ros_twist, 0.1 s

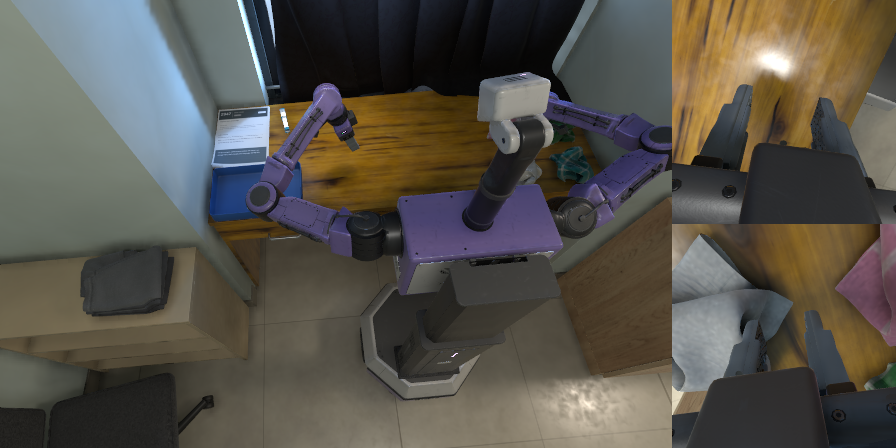R 485 -360 63, 0 0 -100, 97 -24 0, 34. L 491 239 191, 6 -34 -94, -99 -17 0, 50. Base. Camera -342 318 1179, 47 0 -88, -8 -100 -4

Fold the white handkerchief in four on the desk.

right_twist: {linear: {x: 0.000, y: 0.000, z: 0.000}, angular: {x: 0.00, y: 0.00, z: 0.00}}
right_gripper: {position: 0.034}
left_twist: {linear: {x: 0.000, y: 0.000, z: 0.000}, angular: {x: 0.00, y: 0.00, z: 0.00}}
left_gripper: {position: 0.050}
cmd_vel: {linear: {x: 0.000, y: 0.000}, angular: {z: 0.00}}
